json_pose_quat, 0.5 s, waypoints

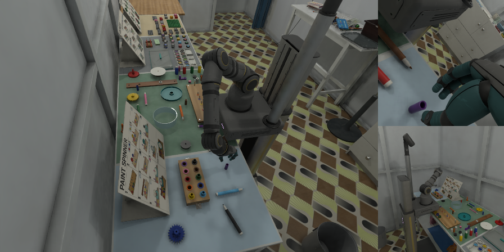R 219 305 88, 1 0 -100, -99 -15 -1, 28, tips 13 19 104, 20 59 105, 5 60 105. Base. Camera 519 758 858, -16 -65 -74, -98 19 5
{"arm": {"position": [0.219, 0.305, 0.088], "rotation": [0.003, -0.758, 0.652, -0.001], "gripper": 0.028, "thumb": [0.013, 0.019, 0.104], "index": [0.020, 0.059, 0.105], "middle": [0.005, 0.060, 0.105]}, "base": [0.000, 0.000, 0.000]}

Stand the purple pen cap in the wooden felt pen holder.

{"arm": {"position": [0.204, 0.309, 0.086], "rotation": [0.002, -0.759, 0.652, 0.001], "index": [0.020, 0.060, 0.105], "middle": [0.005, 0.059, 0.105]}}
